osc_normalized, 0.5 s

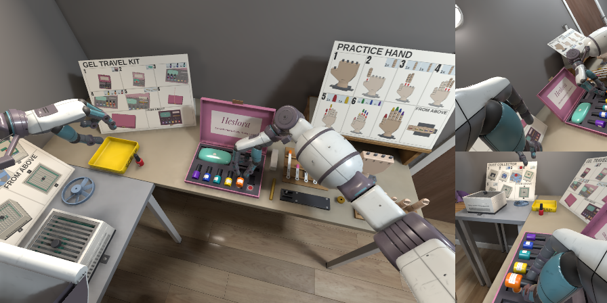R 527 52 45, -53 4 -85, 7 100 0, 0, tips 22 44 152, 24 74 154, 9 56 79. L 441 456 265, 35 -24 -91, -75 51 -42, 19, tips 21 -30 153, 23 -85 155, 8 -54 93. Base. Head 13 54. Camera 120 16 743, 57 13 -81, 22 -98 0

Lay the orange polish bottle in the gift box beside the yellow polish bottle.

[-0.011, 0.006, -0.046, 0.004, -0.012, -0.014, 1.00, -0.002, -0.019, 0.006, -0.005, 0.011, 0.006, 0.000, 0.000, 0.000, 0.000, 0.000, 0.000, 0.000, 0.000, 0.000, 0.69, 0.000, 0.000, 0.000, 0.000, 0.000, 0.000, 0.000, 0.000, 0.000, 0.000, 0.000, 0.000, 0.000, 0.000]
